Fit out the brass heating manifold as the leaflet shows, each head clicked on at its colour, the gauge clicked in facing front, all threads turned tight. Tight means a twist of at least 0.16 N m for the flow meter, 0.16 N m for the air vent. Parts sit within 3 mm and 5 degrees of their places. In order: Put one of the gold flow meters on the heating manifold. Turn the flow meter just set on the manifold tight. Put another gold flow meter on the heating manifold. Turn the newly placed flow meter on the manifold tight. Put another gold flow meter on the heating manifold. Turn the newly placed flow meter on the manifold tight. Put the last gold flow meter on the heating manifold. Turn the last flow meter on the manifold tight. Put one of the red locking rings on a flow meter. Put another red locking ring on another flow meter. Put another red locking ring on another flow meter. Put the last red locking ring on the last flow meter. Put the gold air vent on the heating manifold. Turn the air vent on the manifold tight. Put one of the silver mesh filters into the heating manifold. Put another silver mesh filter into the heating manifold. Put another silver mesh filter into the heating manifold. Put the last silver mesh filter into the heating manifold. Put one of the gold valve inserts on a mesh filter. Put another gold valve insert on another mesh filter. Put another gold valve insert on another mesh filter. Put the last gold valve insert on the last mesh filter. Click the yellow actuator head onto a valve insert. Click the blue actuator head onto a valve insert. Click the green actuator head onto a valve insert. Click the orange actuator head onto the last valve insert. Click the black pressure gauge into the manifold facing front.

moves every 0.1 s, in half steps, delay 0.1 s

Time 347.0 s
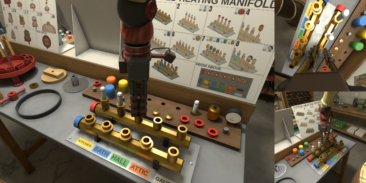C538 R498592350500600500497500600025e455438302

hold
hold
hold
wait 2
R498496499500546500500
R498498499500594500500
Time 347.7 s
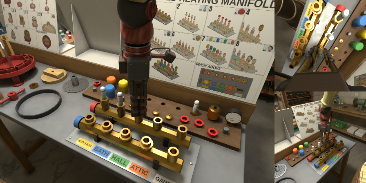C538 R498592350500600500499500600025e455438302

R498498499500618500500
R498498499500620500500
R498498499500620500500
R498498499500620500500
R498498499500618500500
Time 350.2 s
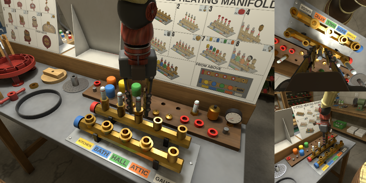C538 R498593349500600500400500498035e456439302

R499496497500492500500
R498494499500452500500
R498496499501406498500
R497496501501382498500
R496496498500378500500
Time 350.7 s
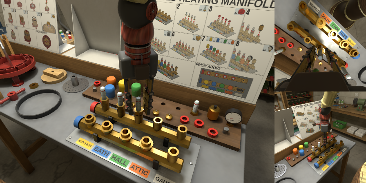C538 R498593350500600500410500457036e455439302

R496496498500376500500
R497496496500376500500
R497496496500376500500
R499496497500378500500
R498498499500378500500
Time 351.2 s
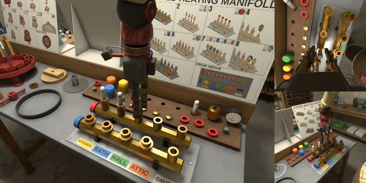C538 R498593349500600500497500400036e455439302

R498498499500376500500
R498496499500376500500
R498496499500376500500
R498496499501378498500
R498496499501378498500
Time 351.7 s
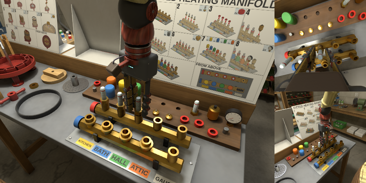C538 R498593350499600500587501451036e456439302

R497496496501376498500
R497496496500376500500
R498496499500376500500
R498496499500378500500
R498496499501378498500
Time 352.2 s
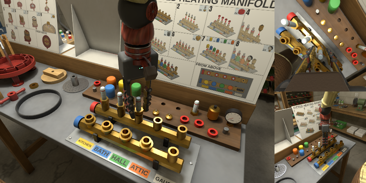C538 R498593350499600500584500555036e456439302

R496496498501378498500
R496496498501376498500
R496496498500376500482
R498496499500376500500
R498496499500386500500
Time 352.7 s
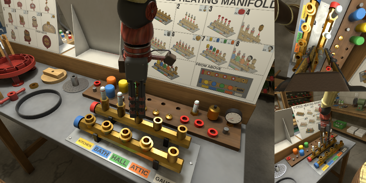C538 R498593350500600500490500600036e455439302

R498498499501426498500
R496498498501470498500
hold
R498496499500500500500
hold
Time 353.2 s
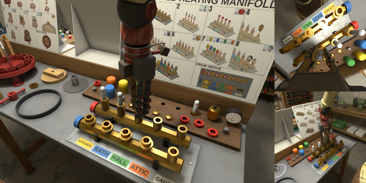C538 R498593350500600500448500586025e455439302

hold
R498496499500548500500
R498496499500596500500
R498496499500620500500
R498496499500622500500
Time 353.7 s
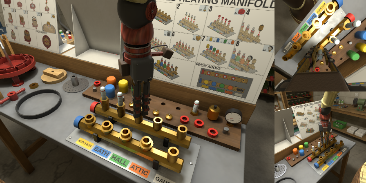C538 R498593350500600500488500599025e455439302

R498496499500622500500
R498496499500622500500
R498496499500622500500
R498496499502622501500
R498496499502622501500
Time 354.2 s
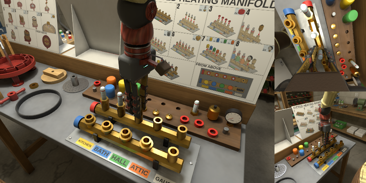C538 R498593350500600500575500566025e455439302

R498496499500622500500
R498496499500620500500
R498496499500620500500
R496496498500622500500
R496496498500622500500
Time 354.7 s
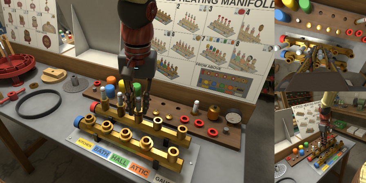C538 R498593350500600500590500455025e455439302

R496496498500622500500
R496496498500622500500
R496496498500622500500
R496496498500622500500
R496496498500622500500
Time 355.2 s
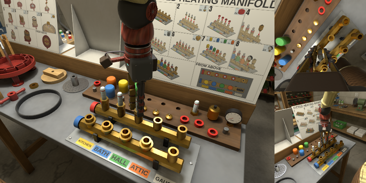C538 R498593350500600500503500400025e455439302

R496496498500622500500
R496496498500622500500
R496496498500622500500
R496496498500622500500
R496496498500614500511
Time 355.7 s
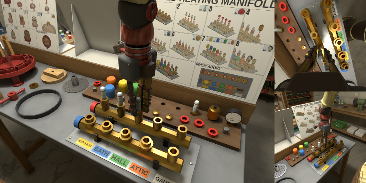C538 R498593350500600500413500450025e456439302

R496496498500580500500
R496496498500544500500
hold
R496496498500504500500
R498496499
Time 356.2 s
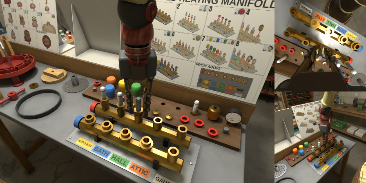C538 R498593350500600500400500498036e455439302

R498496499500492500500
R499496497500452500500
R499496497500408500500
R498496499500382500500
R498496499501376498500
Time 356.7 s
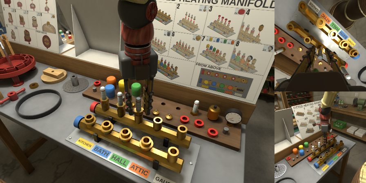C538 R498593350500600500406500467036e456439302

R496498498501376498500
R497496496500376500500
R497496496500376500500
R498496499500378500500
R498498499500378500500
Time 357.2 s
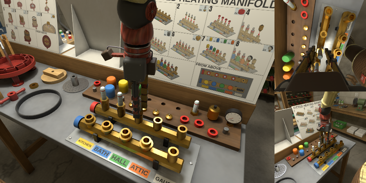C538 R498593349500600500497500400036e455439302

R498498499500376500500
R499496497500376500500
R499496497500378500500
R498496499500378500500
R496498498501376498500
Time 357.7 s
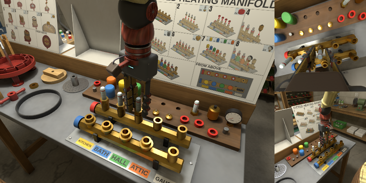C538 R498593349499600500587501451036e456439302

R498496499501376498500
R496496498500378500500
R498496499500378500500
R498498499500376500500
R498496499501376498500
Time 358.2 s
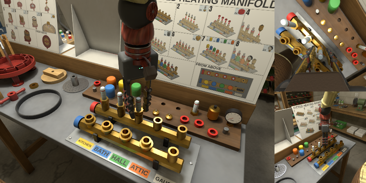C538 R498593350500600500584500554036e456439302

R496496498501376498500
R496496498501378498500
R496496498500378500482
R498496499500378500500
R498498499500384500500
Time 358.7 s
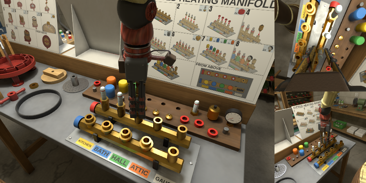C538 R498593350500600500491500600036e455439302

R498498499500424500500
hold
hold
hold
hold
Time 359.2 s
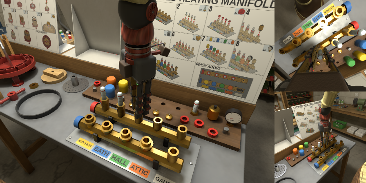C538 R498593350500600500449500586026e456439302

hold
R496496498500548500500
R498496499500594500500
R498496499500620500500
R498496499500622500500
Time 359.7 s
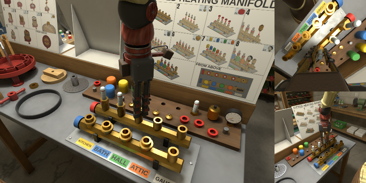C538 R498593350500600500478500597025e456439302

R498496499500622500500
R498496499500622500500
R498496499500622500500
R498496499500622500500
R498496499500622500500
